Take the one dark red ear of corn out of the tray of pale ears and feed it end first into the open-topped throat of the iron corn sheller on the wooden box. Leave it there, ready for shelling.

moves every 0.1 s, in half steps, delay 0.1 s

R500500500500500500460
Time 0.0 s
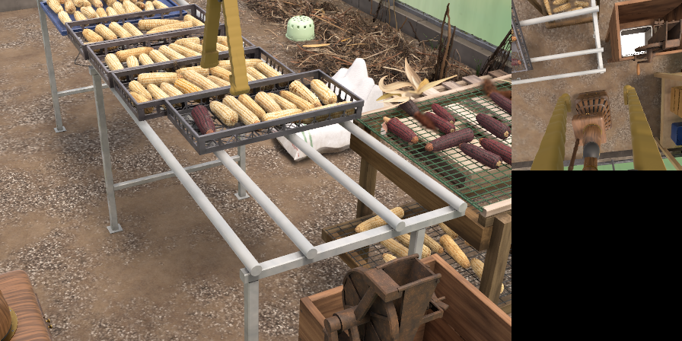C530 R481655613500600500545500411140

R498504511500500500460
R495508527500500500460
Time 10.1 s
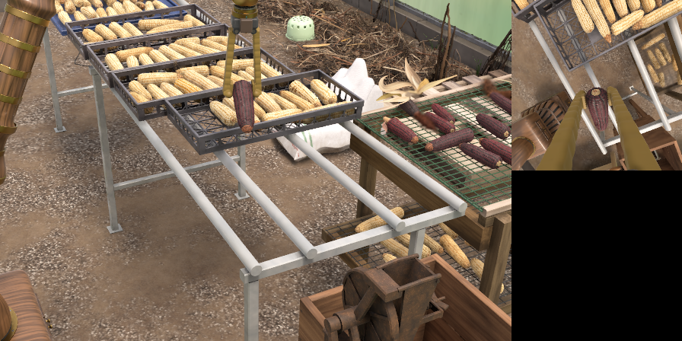C530 R488710717496600504599504513055

R552472407515514502500
R550474406513516501500
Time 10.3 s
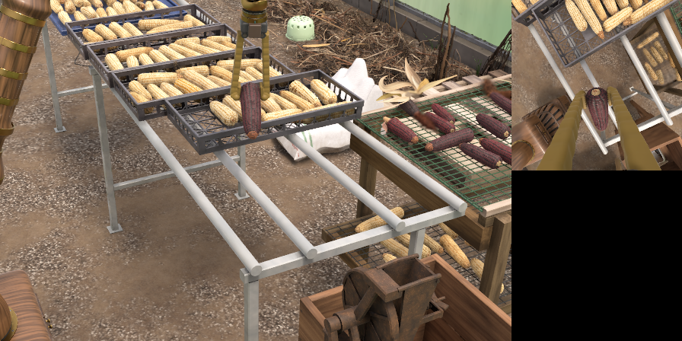C530 R496707704495599513600505506055

R551472405514516499500
R551474405514514499500
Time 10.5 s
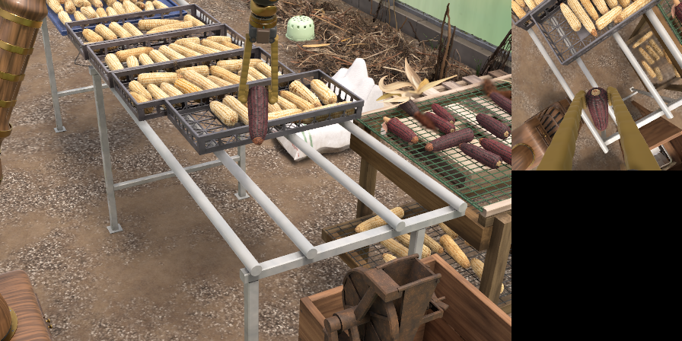C530 R501704693495598520600505501055

R552474407516514500500
R552474407514516499500
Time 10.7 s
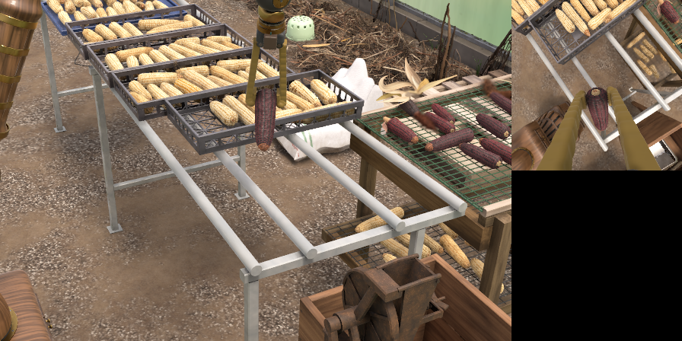C530 R507702683496596527600505496055

R551474405514516499500
R551474405514514499500
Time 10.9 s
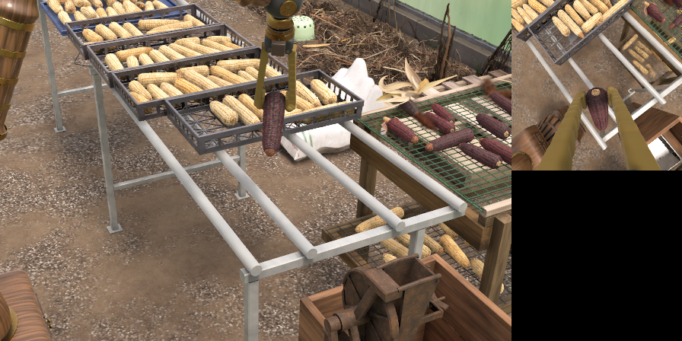C530 R512699673498594534599506490055

R553472406515514498500
R552472407515514498500
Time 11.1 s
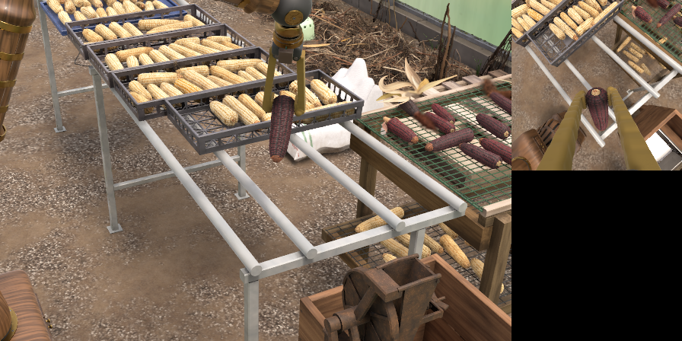C530 R518696662500592540599507485055

R552474407515516498500
R553476406515516498500
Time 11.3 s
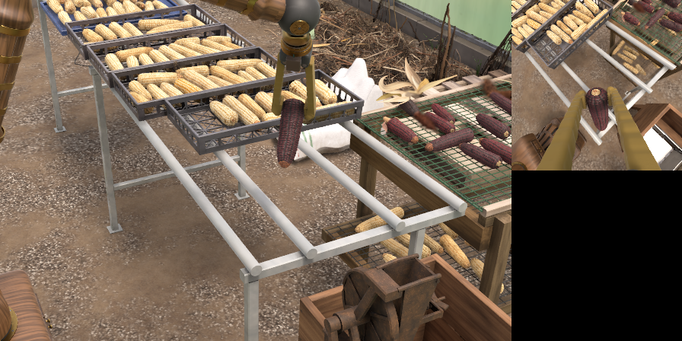C530 R524693652503589546598507480055

R553474406515516495500
R553474406515516495500
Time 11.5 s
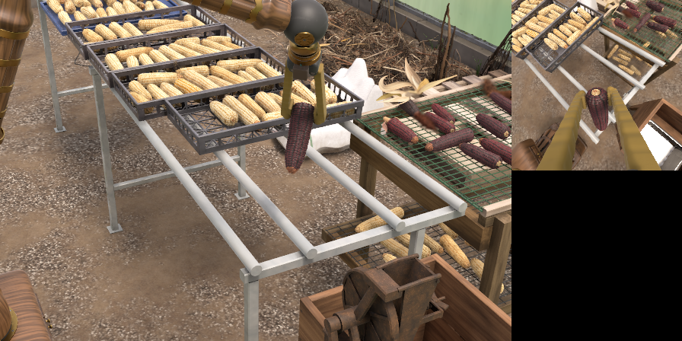C530 R530691642507585552597508475055

R551474405515514495500
R553476406515514495500
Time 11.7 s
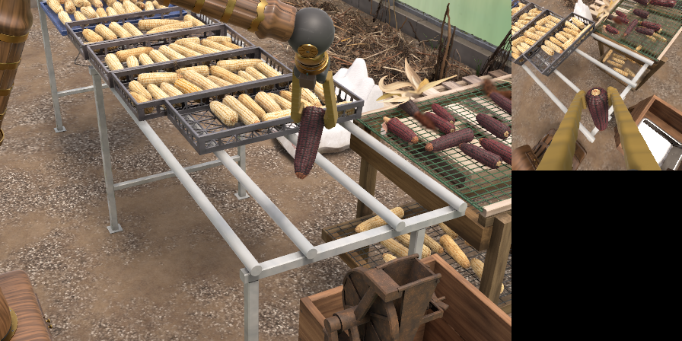C530 R534689634510583555595507471055

R553476406515516495500
R554480404516516493500
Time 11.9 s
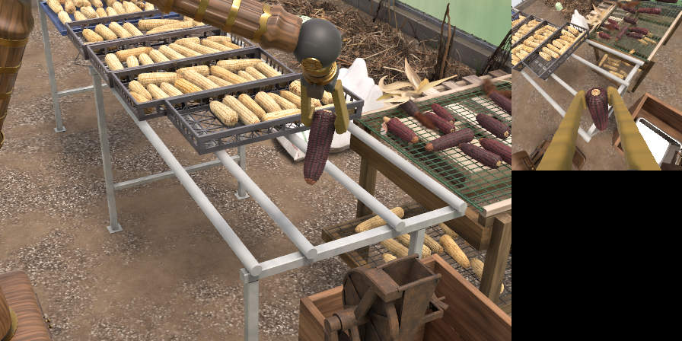C530 R541685621516578561594508466055

R554482404516516493500
R554484404516516493500
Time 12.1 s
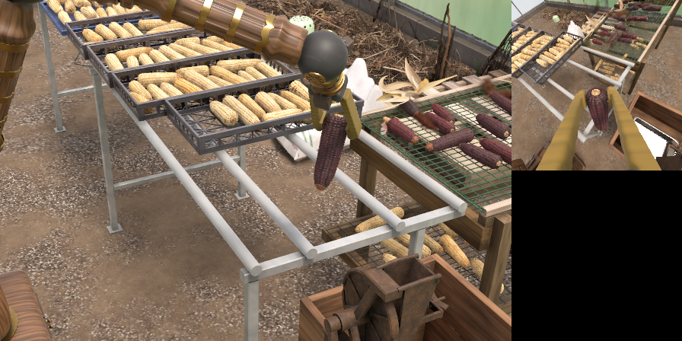C530 R547683610521573565592508461055

R554486404516516493500
R554488404514514492500
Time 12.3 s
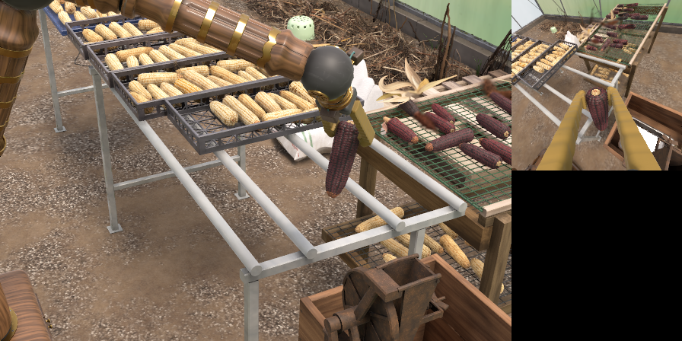C530 R553682599527568568590509456055

R554490404511514493500
R554490404511512493500
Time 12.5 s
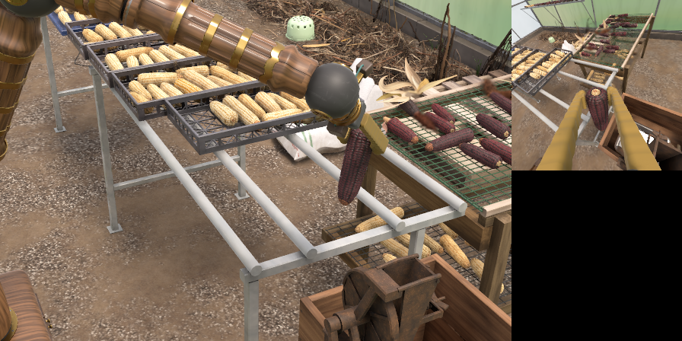C530 R559681589532564570588509452055

R554492404510510495500
R555496402508510495500
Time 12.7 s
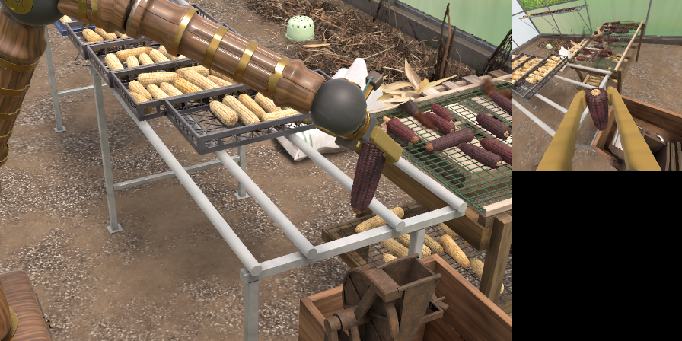C530 R564680578536560572586509449055

R554496404508508495500
R553498406505506496500
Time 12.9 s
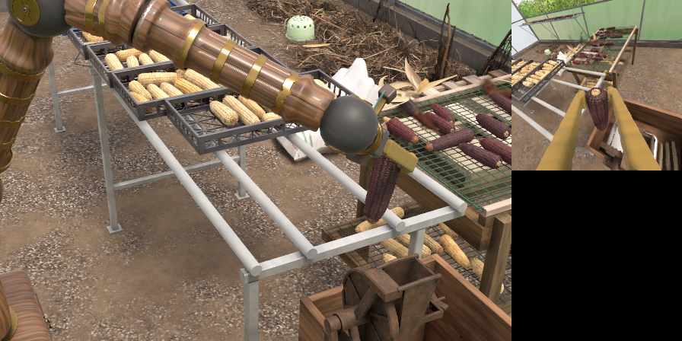C530 R570679567539557572584509447055

R552502407504504498500
R544502419502504497500
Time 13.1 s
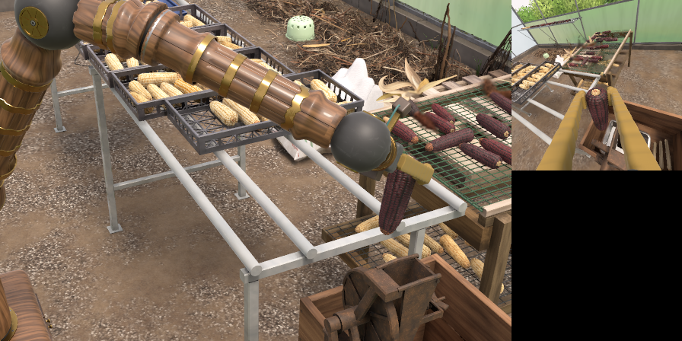C530 R576679557541556573584509446055

R535502435
R524500456
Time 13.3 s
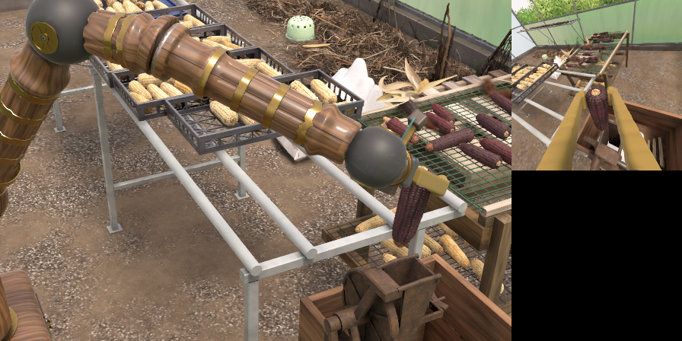C530 R580680549542555573583509446055

R515500472
R507500488
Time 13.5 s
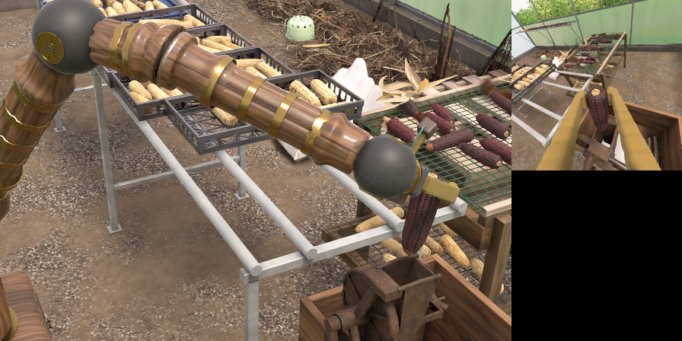C530 R583680544542555572583509445055

R503498495
hold
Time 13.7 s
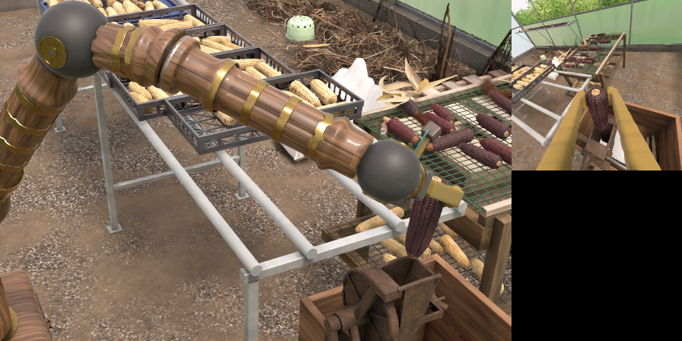C530 R584680543542554572583508445055

hold
hold
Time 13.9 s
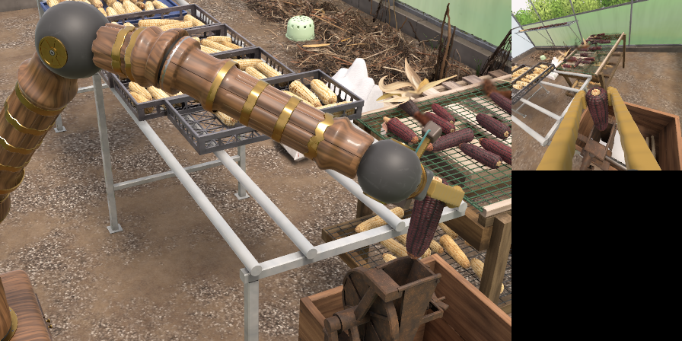C530 R584680543542555572583508445055

hold
R496514500503500499500
R492534498505502499500
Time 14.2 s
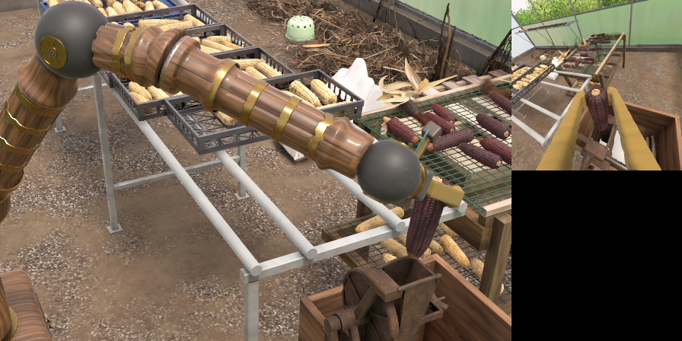C530 R584680543542554572583508445055

R489550495505502499500
R487560494504500500500
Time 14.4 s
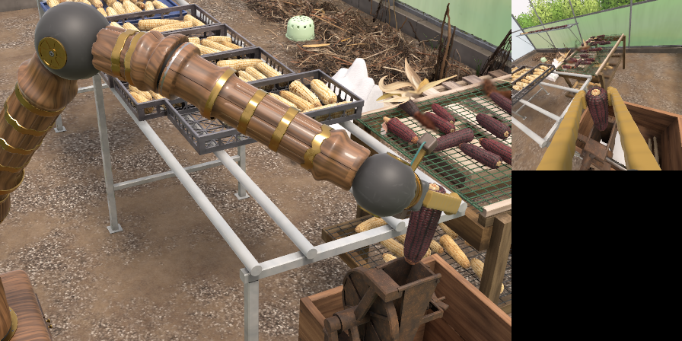C530 R582687543544552574583509444055

R490564494503500499500
R490566494
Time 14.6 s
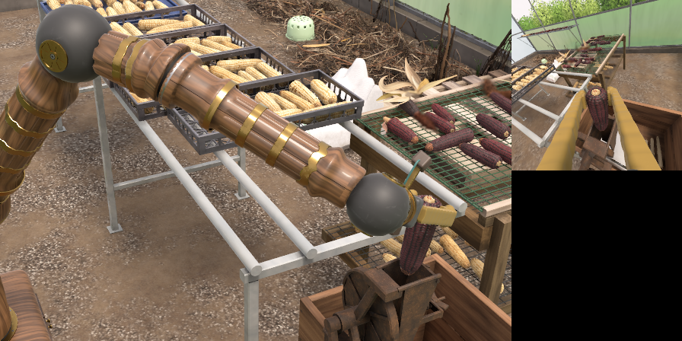C530 R581694542544550574583510445055

R490566494
R489566495
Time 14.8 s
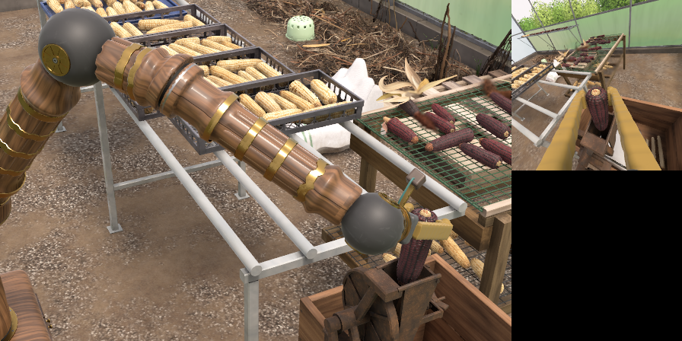C530 R580700542544550574583509444055

R489558495
R490550497
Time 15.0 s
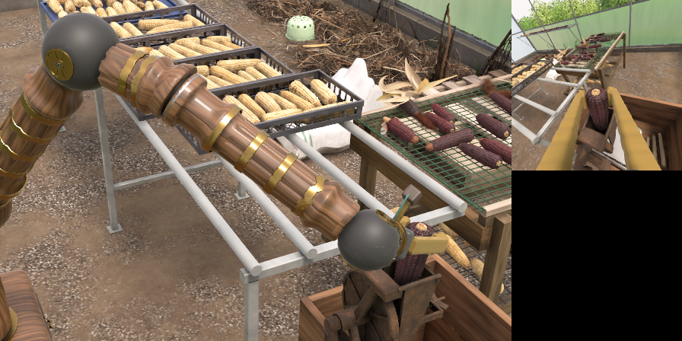C530 R579709541544550574583510444055

R493540496
R495536497
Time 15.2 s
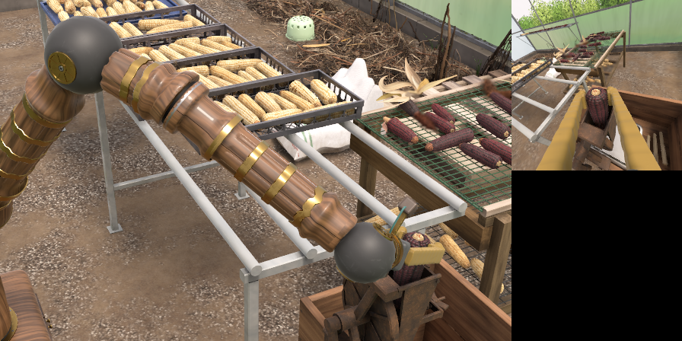C530 R578713540544550574583510444055

R495528497
R497522498
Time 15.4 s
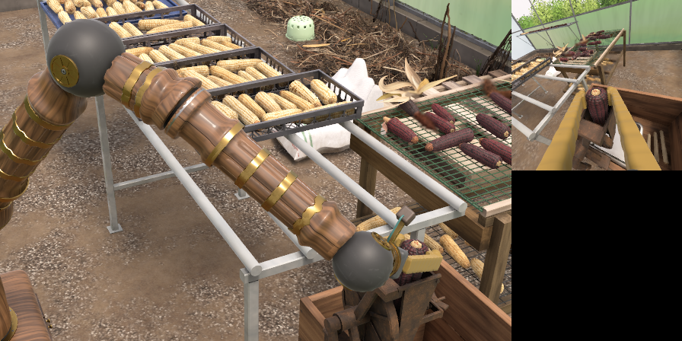C530 R578717540544550574583510444055

R498512499
hold
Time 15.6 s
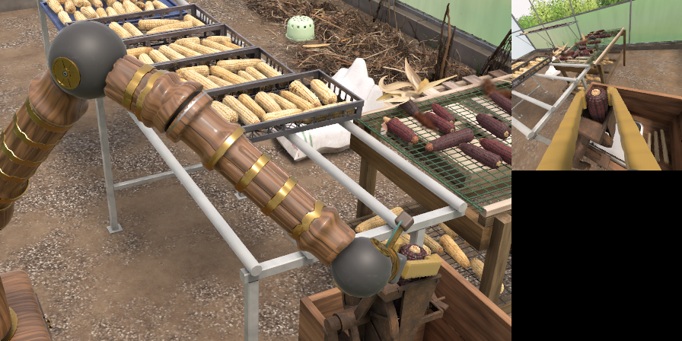C530 R577719540544550574583510444055

hold
hold
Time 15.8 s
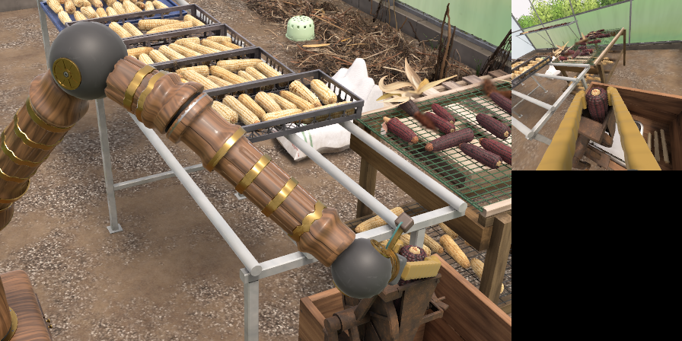C530 R577719540544551574583510444055

hold
R500498500500500500513
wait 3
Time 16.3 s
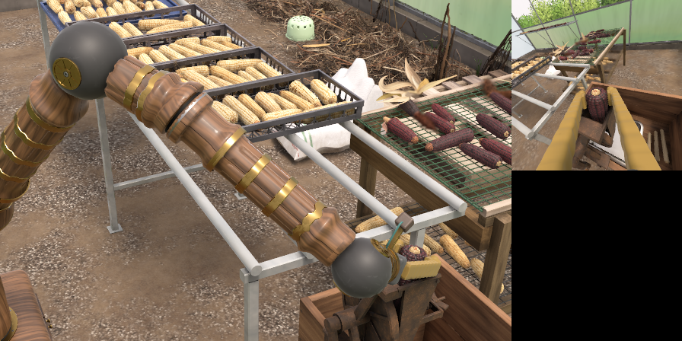C530 R577719540544551574583510444055

hold
hold
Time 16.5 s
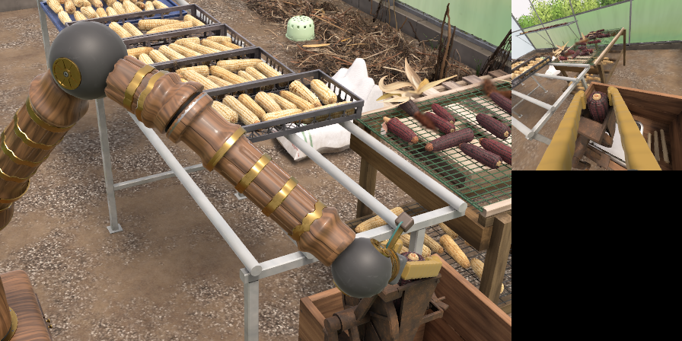C530 R577718540544551574583510444066

R498498499500500500540
R494488491500500500540
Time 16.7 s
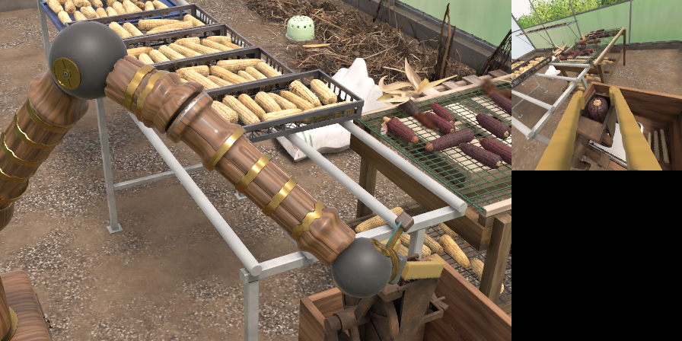C530 R577718540544551574583510444069

R488476481500500500540
R482458468500500500540
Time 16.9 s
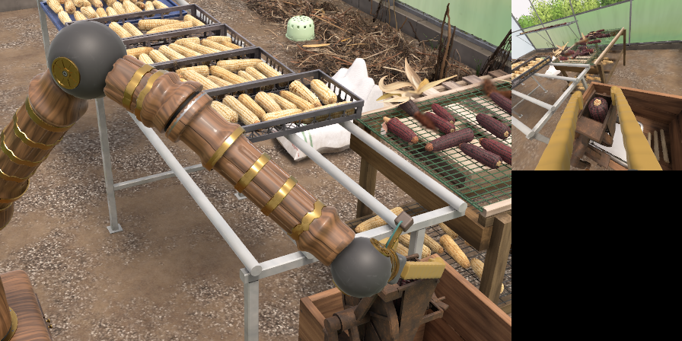C530 R577717539544551574583510444080

R475444457500500500540
R470434449500500500540
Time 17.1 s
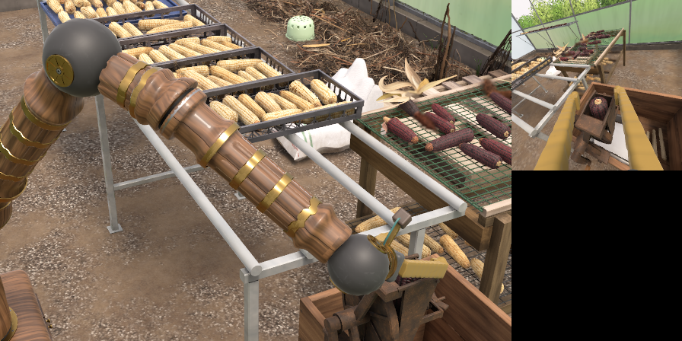C530 R574712535544551574583510444102

R470434449500500500534
R473442456
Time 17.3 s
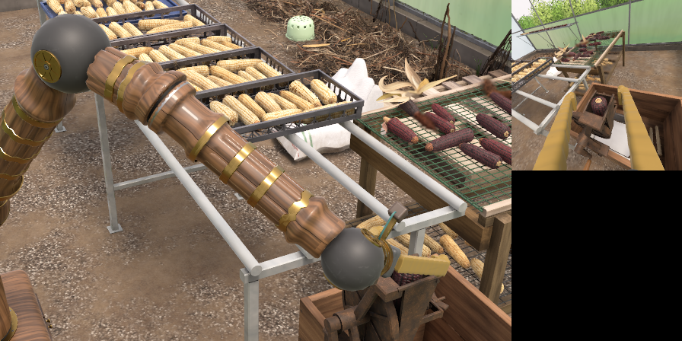C530 R571704529544551574583509444120

R480454464
R487466476
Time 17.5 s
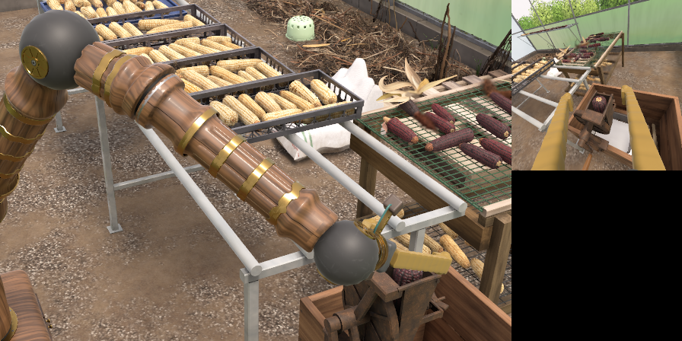C530 R568698525544551574582510444138

R492478483
R494490494
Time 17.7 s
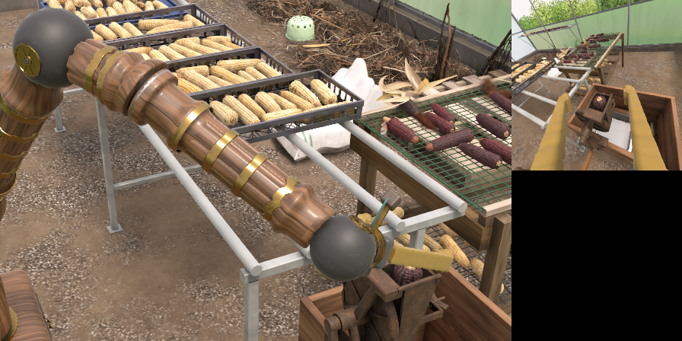C530 R567695522544551574582509444140

hold
R500500500
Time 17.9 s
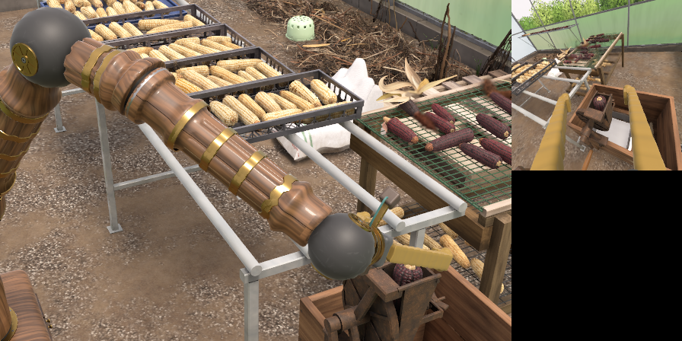C530 R566694522544551574582510444140

hold
hold
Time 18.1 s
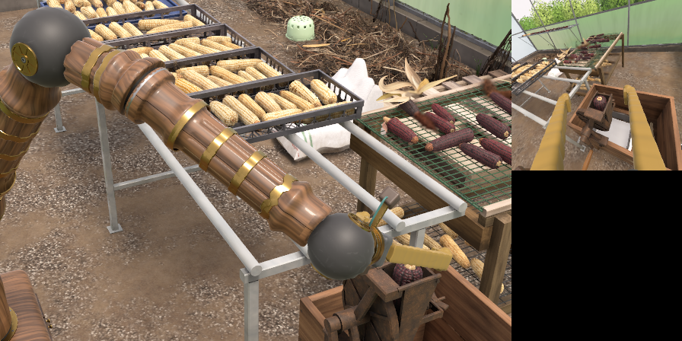C530 R566695521544551574582510444140

hold
hold
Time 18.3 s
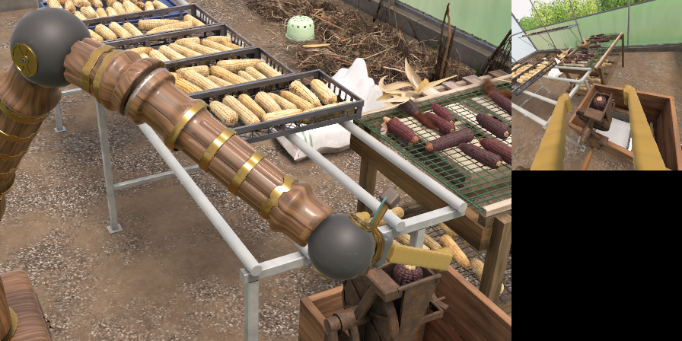C530 R566695521544551574582510444140

hold
hold
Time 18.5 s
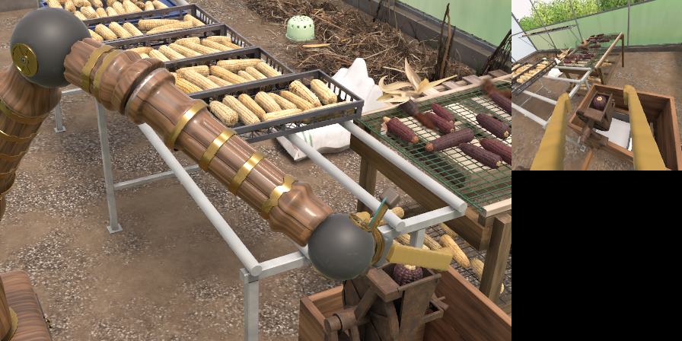C530 R566695521544551574583510444140

hold
hold
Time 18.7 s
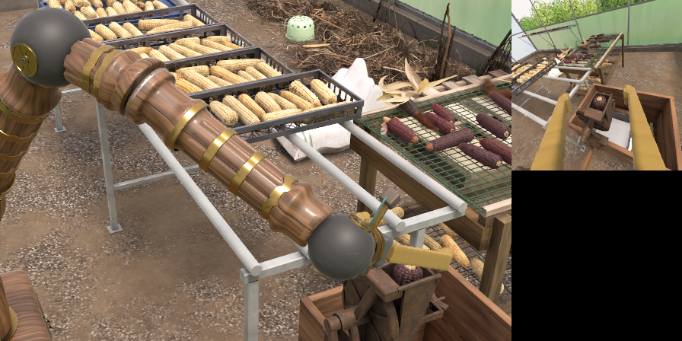C530 R566695521544551574583510444140

hold
hold
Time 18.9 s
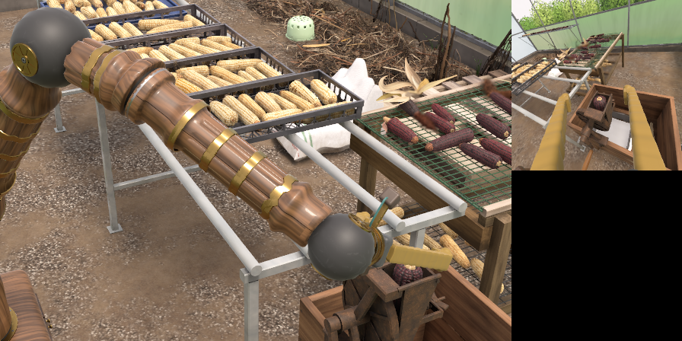C530 R566695521544551574583510444140

done
